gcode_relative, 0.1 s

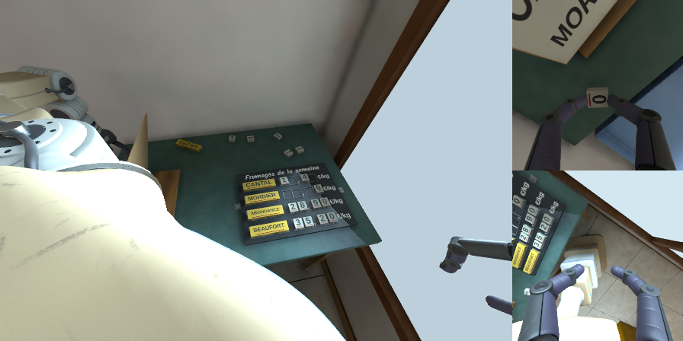R 292 -180 1134, 0 0 -100, -18 -98 0, 40, tips 0 -29 146, 0 28 147. L 63 735 921, 0 0 -100, -100 -9 0, 25, tips 0 21 145, 0 -20 146. Base. Head 40 52. Camera 71 51 1432, 47 39 -79, 64 -77 0

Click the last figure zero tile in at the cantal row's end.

T1 G91 G1 X0.5 Y0.2 Z-0.1 A0.0 B0.0 C0.0 S39.9
T2 G91 G1 X26.7 Y3.5 Z4.1 A0.2 B0.1 C-5.1 S10.5
